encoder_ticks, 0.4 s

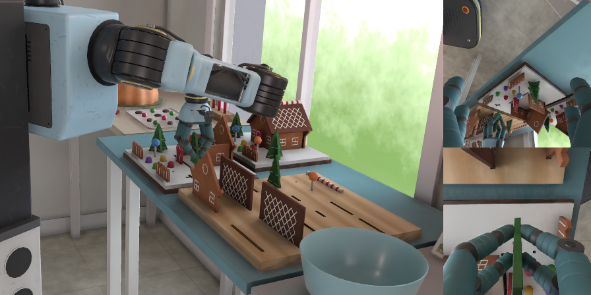R joints 71 30 -80 97 -106 92 95, 463 -87 913, -1 -1 -100, -86 50 0, 2, tips 19 -9 131, 19 9 131, -19 8 131, -19 -10 130. L joints 112 79 -109 99 -63 78 31, 468 329 1044, 10 -43 -90, 98 22 1, 112, tips 19 66 131, 19 -66 131, -19 -66 131, -19 66 131. Torso joints 719. Base. Camera -704 -878 1352, 82 50 -29, 53 -84 6
2860,2394,1134,3152,844,3100,3131,2,19,-9,131,19,9,131,-19,8,131,-19,-10,130,3325,2944,809,3180,1328,2934,2398,112,19,66,131,19,-66,131,-19,-66,131,-19,66,131,719,0,0,2048

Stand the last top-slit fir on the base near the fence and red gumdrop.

2826,2383,1111,3132,808,3056,3128,0,19,0,127,19,-4,125,-19,-3,125,-19,1,126,3325,2944,809,3180,1329,2934,2397,112,19,66,131,19,-66,131,-19,-66,131,-19,66,131,719,0,0,2048
